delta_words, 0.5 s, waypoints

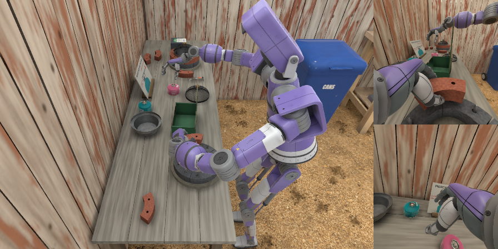R -106 896 1472, -31 91 -29, -93 -22 31, 69, tips 14 5 125, 21 89 126, 3 89 126, -13 89 122. L 14 988 980, 46 79 42, 41 23 -88, 40, tips 15 -16 125, 21 -71 125, 3 -69 125, -13 -67 121. Base. Camera 1109, 0 67 74, 100 -1 0

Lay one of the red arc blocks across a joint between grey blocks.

R right 0 close 1t500500500i500500500m500500500r500500500 L right 2 down 18 away 3 tipnear 1 cw 1 tipright 3 close 15t503458486i499523493m501511496r501504499 B500500500
